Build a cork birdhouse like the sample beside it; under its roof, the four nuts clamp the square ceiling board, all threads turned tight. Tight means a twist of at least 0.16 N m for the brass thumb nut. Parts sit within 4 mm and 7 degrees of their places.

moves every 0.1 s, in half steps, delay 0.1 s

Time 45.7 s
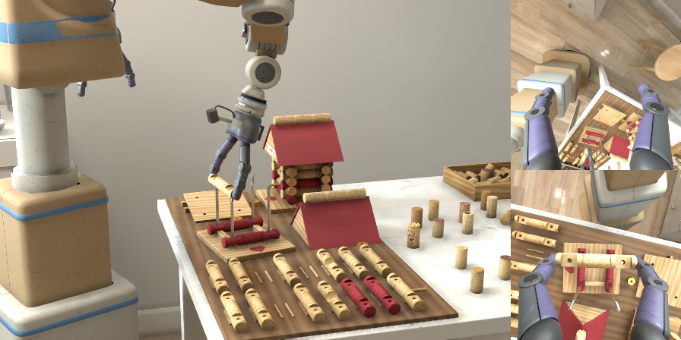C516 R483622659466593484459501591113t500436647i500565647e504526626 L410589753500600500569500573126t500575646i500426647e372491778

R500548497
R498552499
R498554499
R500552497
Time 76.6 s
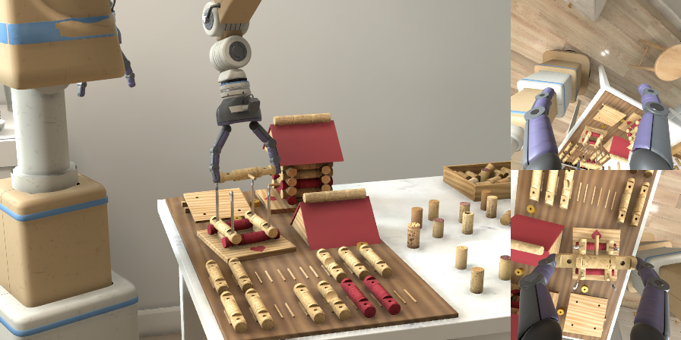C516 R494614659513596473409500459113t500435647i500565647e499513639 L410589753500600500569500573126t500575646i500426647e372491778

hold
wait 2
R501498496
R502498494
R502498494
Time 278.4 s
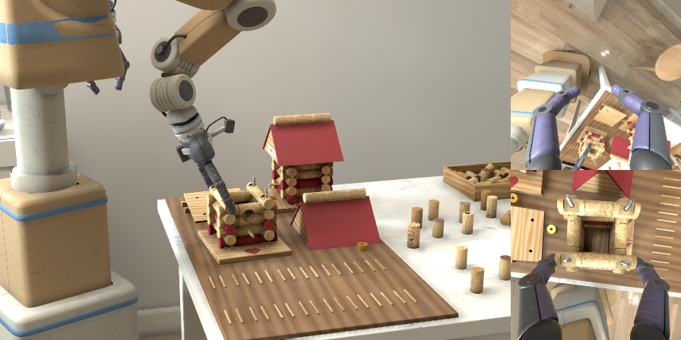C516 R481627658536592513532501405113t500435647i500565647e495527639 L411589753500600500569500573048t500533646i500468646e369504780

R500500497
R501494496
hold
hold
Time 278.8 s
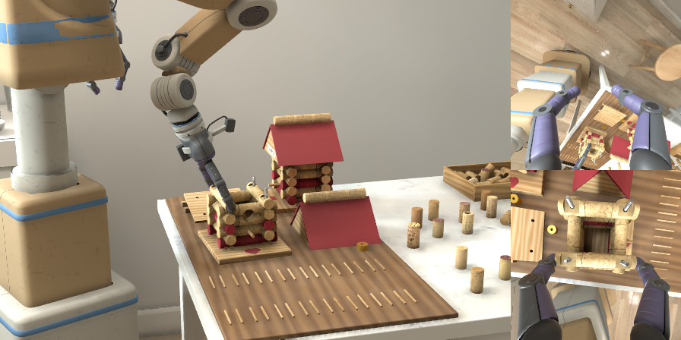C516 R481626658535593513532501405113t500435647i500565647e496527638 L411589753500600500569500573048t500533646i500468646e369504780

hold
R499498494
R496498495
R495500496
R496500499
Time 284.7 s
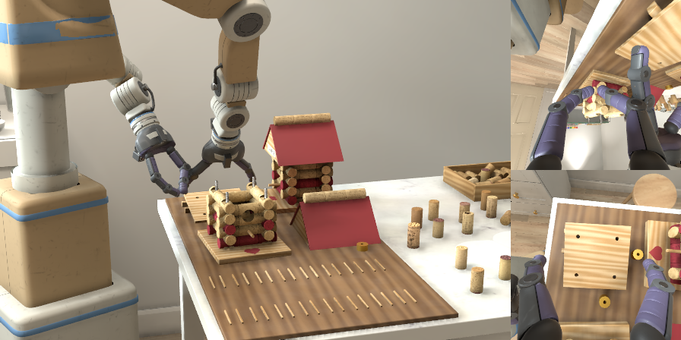C516 R477639708486585550596500528126t500416641i500581642e491533640 L458632684546577455570499571004t500511646i500490646e391551752

hold
R500498497t500502501
hold
hold
L498498499
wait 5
R498512499
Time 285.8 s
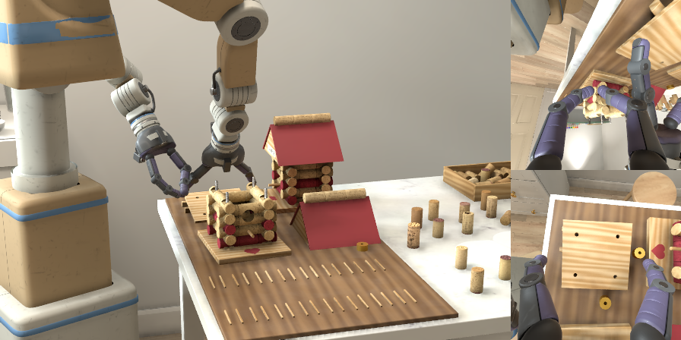C516 R477640708486585550596499527126t500418642i500581642e491534640 L458632684546577455570499571004t500511646i500490646e391551752

R500526500500502500500
R500532500
R500532500
R498528499
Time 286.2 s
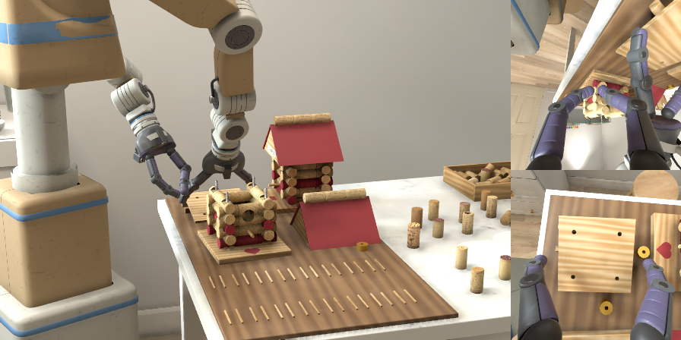C516 R478646709486585550596500526126t500418642i500581642e486540640 L457632684546577455570499571004t500511646i500490646e391551752

R500522497
R498510499
hold
hold
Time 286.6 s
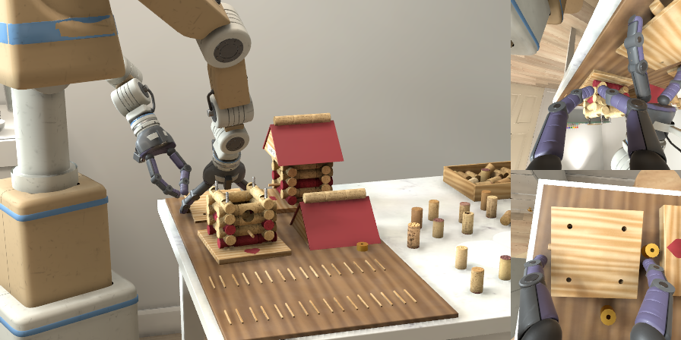C516 R478650709487585550596500526126t500418642i500581642e483544640 L457632684546577455570499571004t500511646i500490646e391551752

hold
Rt500505503i500496503
hold
Rt500505503i500495503
Rt500503502i500493503
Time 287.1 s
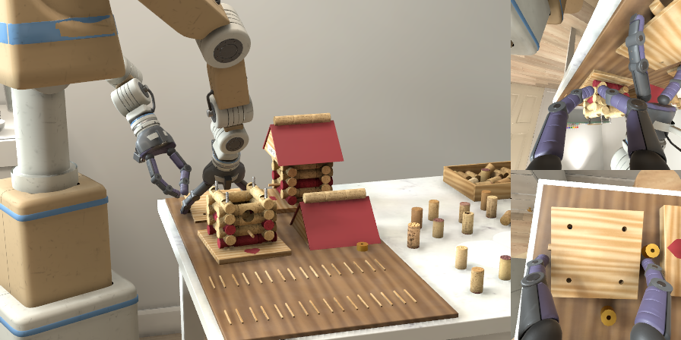C516 R478650709487585550597499526126t500422644i500578644e483544640 L458632684546577455570499571004t500511646i500490646e391551752

R498498496t500503502i500493502
Rt500503501
Rt500502501i500499501
Rt500515504i500479506
Rt500529507i500456507
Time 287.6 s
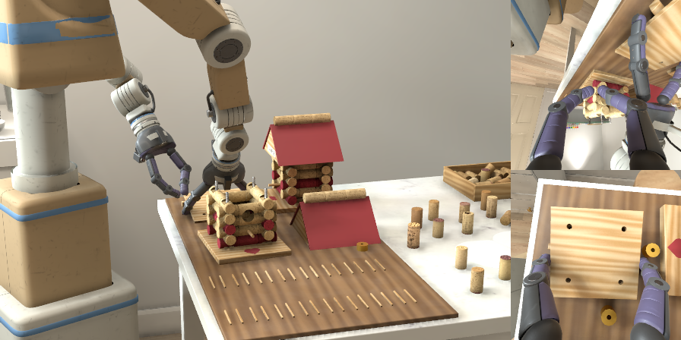C516 R478650709487585550597500526126t500425646i500574646e483544640 L457632684546577455570499571004t500511646i500490646e391551752

Rt500539506i500440503
R500484497i500440502
R500462497t500539505i500440501
R500430500
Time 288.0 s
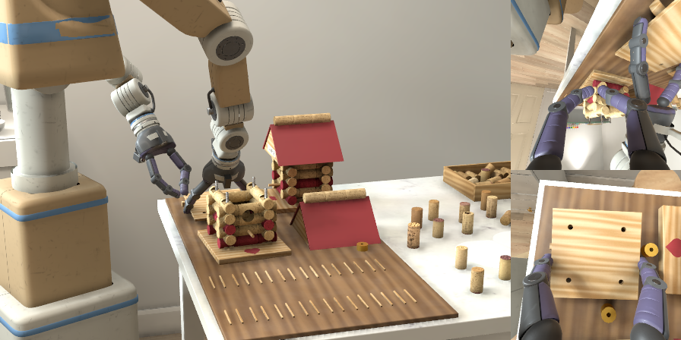C516 R478647708487585550597499526126t500427647i500572647e486540640 L458632684546577455570500571004t500511646i500490646e391551752

R498402499
R498394496500502500500
R499396494499508502500
R501414488499518504500
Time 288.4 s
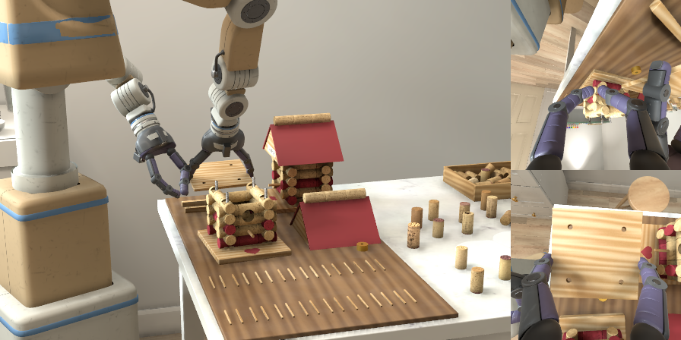C516 R478626708488585551597499523126t500427646i500572647e496521640 L458632684546577455570499571004t500511646i500490646e391551752

R509436482499530504500
R512458474499536504500
R515468466498538503500e523490470
R519478462498538503500
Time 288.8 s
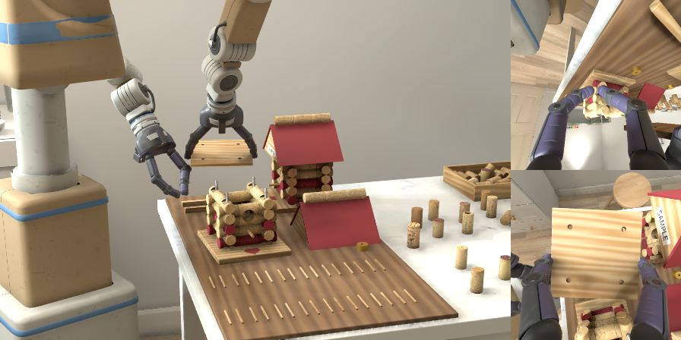C516 R481616703499586552600502499126t500427646i500572647e502514635 L458632684546577455570499571004t500511646i500490646e391551752

R521488458496538505500e520512463
R521492458496538505500e518514466
R520496457498538503500e512512474
R520496457496540502500
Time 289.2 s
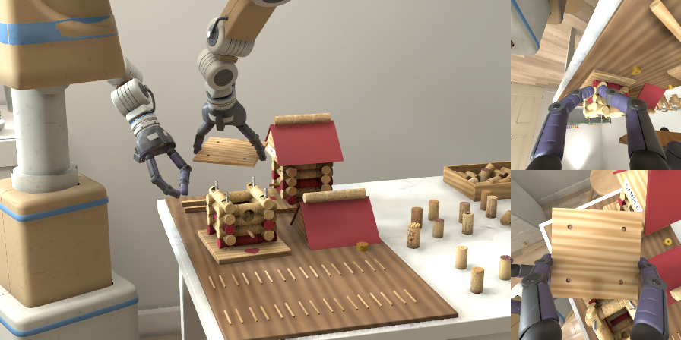C516 R486615694510587549595505470126t500427646i500572647e506516627 L458632684546577455570500571004t500511646i500490646e391552752

R521496458496538502500
R521496458496538502500
R521496458496538502500
R521496458495538504500
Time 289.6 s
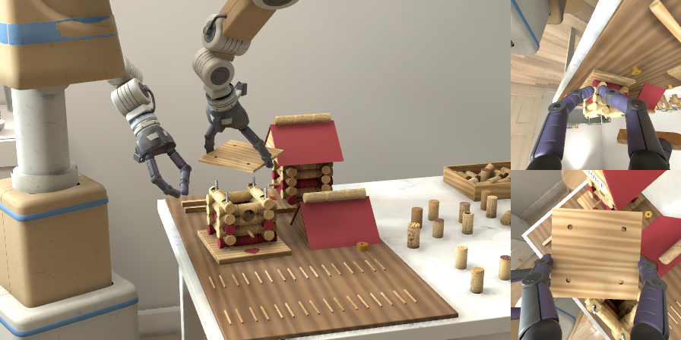C516 R491614685521588542583506445126t500427646i500572647e507517625 L458632684546577455570499571004t500511646i500490646e391551752

R521496458493538502500
R520496457493540502500
R521496458493540502500
R521496458493538502500
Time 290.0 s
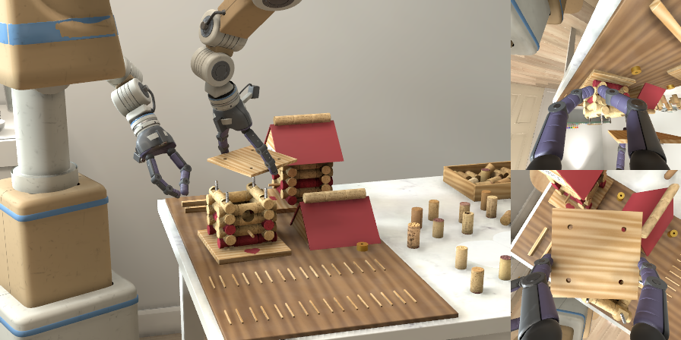C516 R496614676529591530564505423126t500427646i500572647e507517624 L458632684546577455570499571004t500511646i500490646e391551752

R521496458494538501500
R520498460494538501500
R520498463492536501500
R517502470493530502500
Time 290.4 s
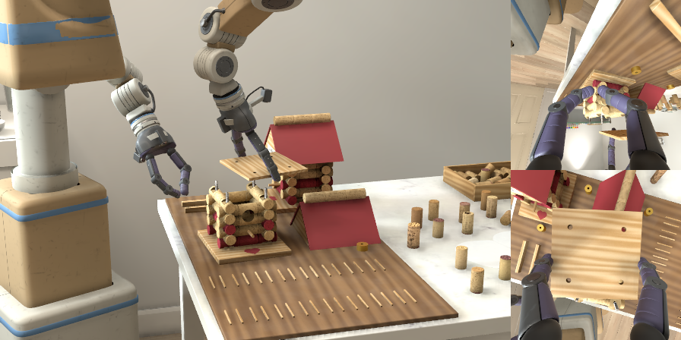C516 R501614667534592517541502409126t500427646i500572647e507518624 L458632684546577455570499571004t500511646i500490646e391551752

R510510480494522501500
R503512490497512500500
R498504496498504499500
hold
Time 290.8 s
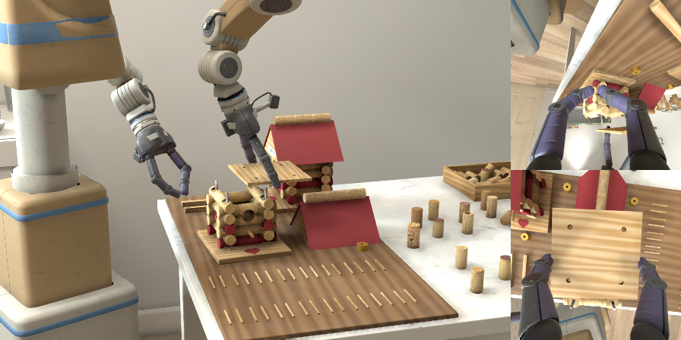C516 R503617665535593511531500405126t500427646i500572647e507519625 L458632684546577455570499571004t500511646i500490646e391551752

hold
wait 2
R497496500
R496496502
hold
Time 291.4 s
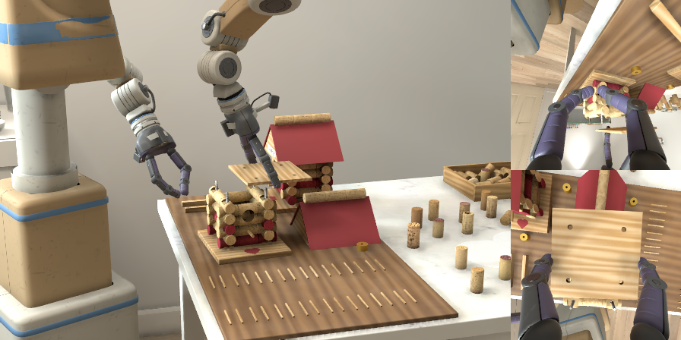C516 R503616665536593511531500405126t500427646i500572647e506519625 L458632684546577455570499571004t500511646i500490646e391551752

hold
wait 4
R480498493
R460500487501502498500
R443502483502502497500
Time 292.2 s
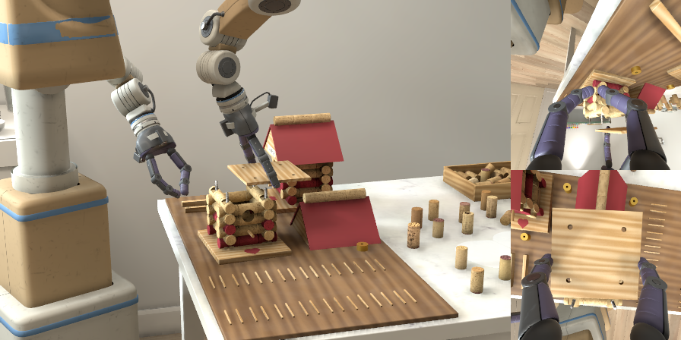C516 R500616664536593511531500405126t500427646i500572647e505521627 L458632684546577455570500571004t500511646i500490646e391551752

R437504481502502497500e474510541
R450508483e473502542
R468512489e480506527
R485514494e488512509
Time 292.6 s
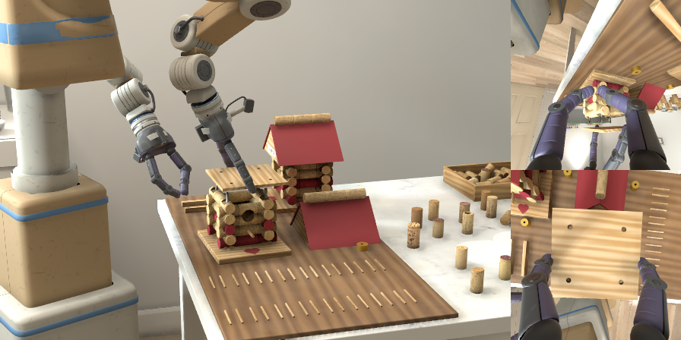C516 R489618661537592512530501405126t500427646i500572647e500523634 L457632684546577455570500571004t500511646i500490646e391552752

R495512496e494510501
R497510498
R498508499
R498504499
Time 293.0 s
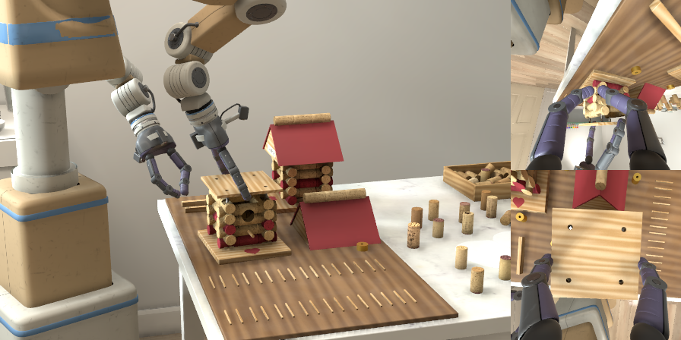C516 R488621660537592512529501404126t500427646i500572647e500525634 L458632684546577455570500571004t500511646i500490646e391551752

R498500499501500498500
hold
hold
R498502499
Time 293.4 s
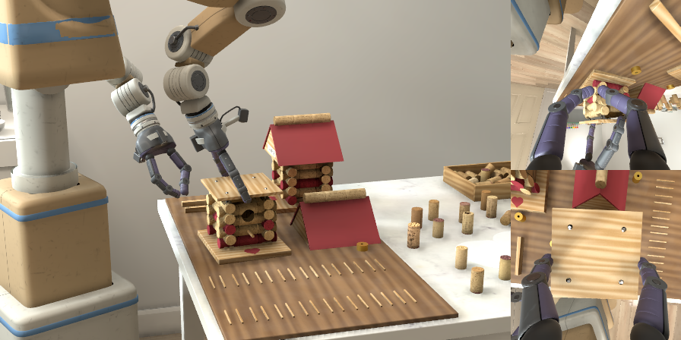C516 R488622660538592512529501404126t500427646i500572647e499525634 L458632684546577455570499571004t500511646i500490646e391551752

R498508499
R498510499
R497510498
hold
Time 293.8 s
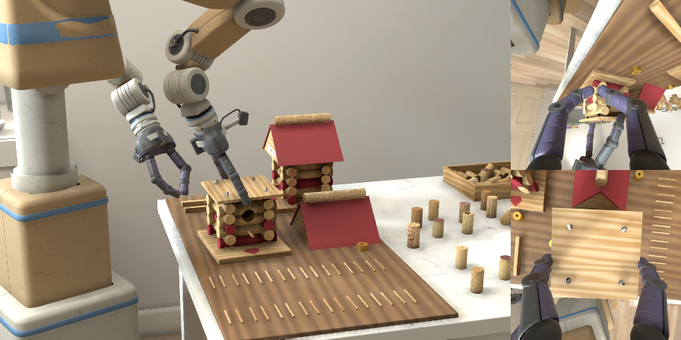C516 R488624660538592512529501404126t500427646i500572647e499527634 L458632684546577455570499571004t500511646i500490646e391551752

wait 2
Rt500529506i500455505
Rt500510503i500485504
Rt500499500i500501500
Rt500497499i500503499
Rt500495498i500504498
R498498499t500494496i500506496
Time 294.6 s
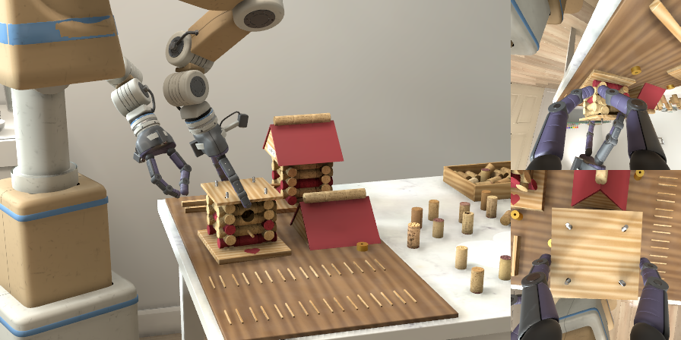C516 R488625660538592512529501404126t500423645i500576646e499527634 L458632684546577455570499571004t500511646i500490646e391551752

Ri500506497
Rt500497498i500504498
hold
Rt500500501
hold
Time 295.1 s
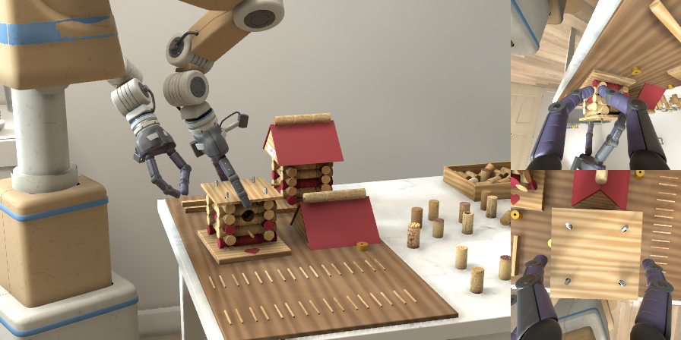C516 R488625660538592512529501404126t500418642i500581643e499527634 L458632684546577455570499571004t500511646i500490646e391551752

hold
Rt500501500
hold
R498494499
R498482499
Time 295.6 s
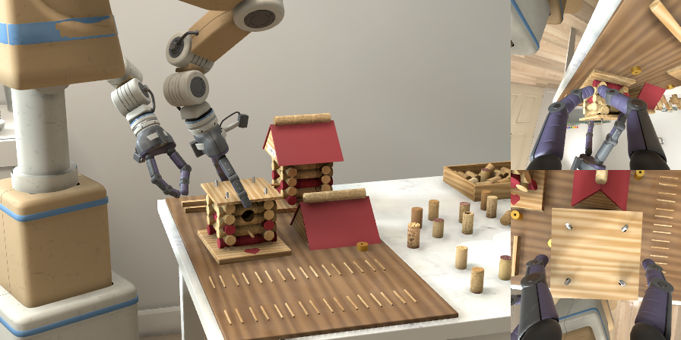C516 R488625660538592512529501404126t500419643i500581643e499527634 L458632684546577455570499571004t500511646i500490646e391551752

R498468499
R498454509e502464514
R498446519e496444529
R496458522e495452526
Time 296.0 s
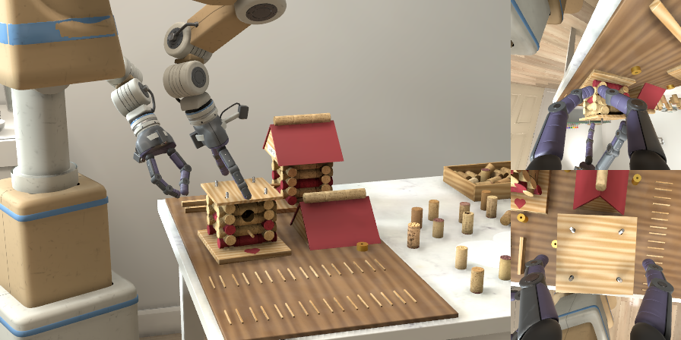C516 R488618662538592513530501404126t500419642i500581643e499519637 L458632684546577455570499571004t500511646i500490646e391551752

R497472520
R497486510
hold
R498496499
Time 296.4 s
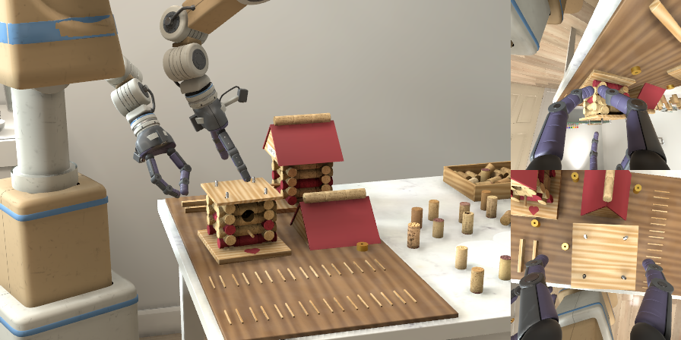C516 R488613665538592512529501404126t500419642i500581643e498516639 L457632684546577455570500571004t500511646i500490646e391551752

hold
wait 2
Re504500498 Le506500505
R498496499e504502498 L498496499e507504508
Re504504498 L498496499e504508511
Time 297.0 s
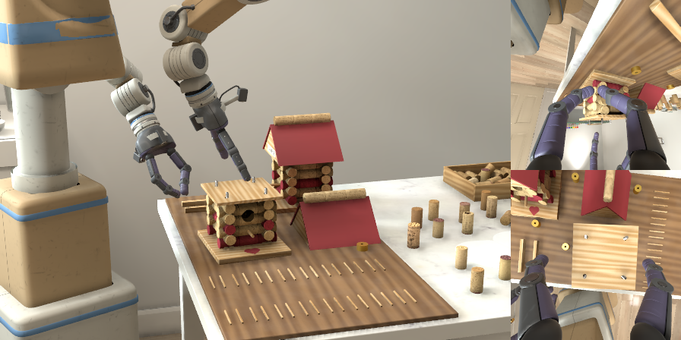C516 R488613665538592512530501404126t500419642i500581643e498516640 L458632684546577456570499571004t500511646i500490646e392552753

Re503504500 Le503512510
Re504504501 Le503514512
R498496499e506506499 Le505516514
Re504508498 Le505518514
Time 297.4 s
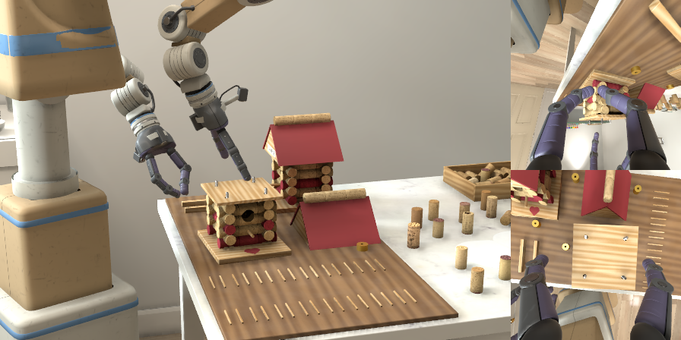C516 R488613665538592513530501404126t500419642i500581643e499517640 L457632684546577455570499571004t500511646i500490646e392555755

Re504506498 Le505520514
Re504506498 Le506520515
Re504508498 Le508520513
Re504508495 Le508520513
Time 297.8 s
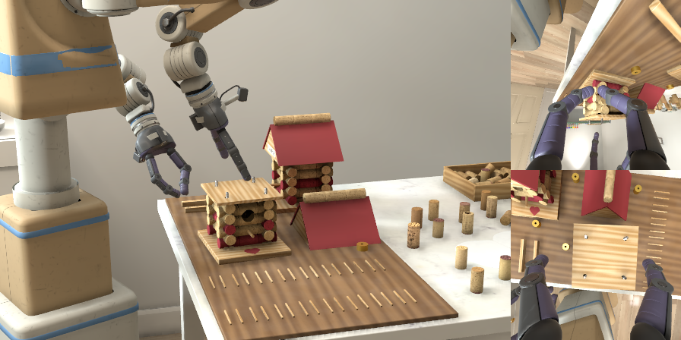C516 R488613665538592513530501405126t500419642i500581643e500519640 L457632684546577456570499571004t500511646i500490646e393559758

Re504508495 Le509520512
Re502508494 Le509520512
Re502506494 Le510518510
Re500504493 Le510516510
